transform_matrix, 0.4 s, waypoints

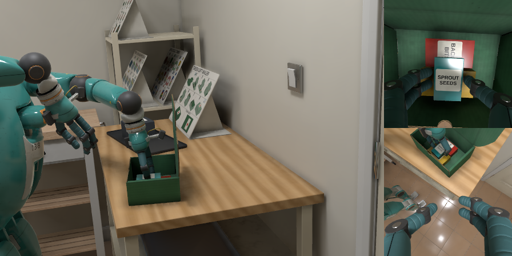R 374 -385 218, 29 32 -90, 76 -65 2, 36, tips 0 -27 146, 12 26 147, -12 26 147. L 520 -177 49, 16 0 -99, 3 -100 0, 53, tips 0 36 145, 12 -34 146, -12 -35 146. Base. Camera 625 -1536 539, 3 97 -25, 100 -5 -6
right matrix: 0.580 0.760 0.292 0.374 0.690 -0.649 0.319 -0.385 0.432 0.016 -0.902 0.218; gripper: 0.036; thumb: 0.000 -0.027 0.146; index: 0.012 0.026 0.147; middle: -0.012 0.026 0.147
left matrix: 0.987 0.032 0.155 0.520 0.031 -0.999 0.005 -0.177 0.156 0.000 -0.988 0.049; gripper: 0.053; thumb: 0.000 0.036 0.145; index: 0.012 -0.034 0.146; middle: -0.012 -0.035 0.146
base: 0.000 0.000 0.000

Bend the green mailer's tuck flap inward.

left matrix: 0.986 0.023 0.167 0.521 0.023 -1.000 0.003 -0.175 0.167 0.001 -0.986 0.121; gripper: 0.043; thumb: 0.000 0.031 0.145; index: 0.012 -0.029 0.146; middle: -0.012 -0.030 0.146
